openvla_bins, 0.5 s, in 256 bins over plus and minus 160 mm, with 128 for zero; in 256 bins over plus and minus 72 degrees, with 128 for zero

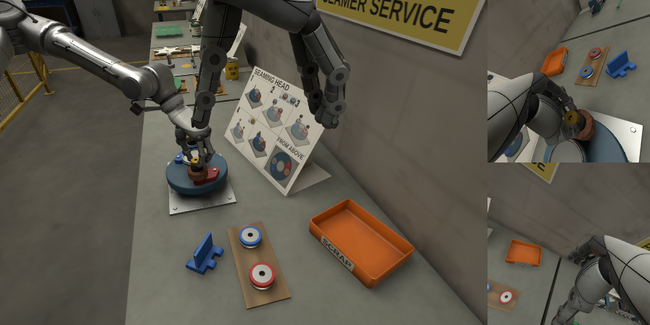R 17 -54 277, 2 80 60, 100 -7 5, 104, tips 9 -10 133, 25 112 135, 7 113 135, -11 113 131. L -135 -10 769, 1 80 60, -89 -27 37, 21, tips 16 -32 134, 27 -69 135, 6 -69 135, -11 -46 60. Camera 1457, -2 -80 -60

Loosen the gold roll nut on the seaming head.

128 128 129 128 128 128 255 128 128 128 128 128 128 128 128 128 128 128 128 128 128 128 126 80 92 15 127 129 128 128 128 128 128 128 128 128 128 128
